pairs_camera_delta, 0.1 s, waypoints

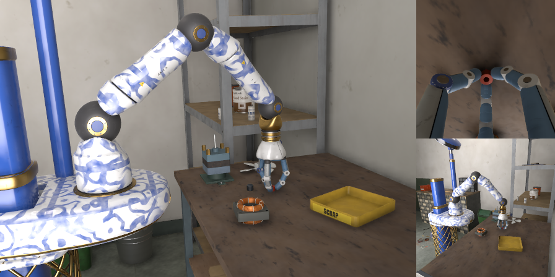R 200 149 1163, 5 98 21, 57 15 -81, 18, tips 0 -16 146, 16 9 147, -14 9 147. Base. Camera 420, -5 -98 -21

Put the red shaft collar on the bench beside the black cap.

position x=+0 y=+0 z=+0 rotation rx=+0.1 ry=+0.4 rz=-0.1 grip=+10 thumb thumb_x=+0 thumb_y=-8 thumb_z=+0 index index_x=+6 index_y=+4 index_z=+0 middle middle_x=-7 middle_y=+4 middle_z=+0 | base forward=+0 left=+0 turn_left=+0.0
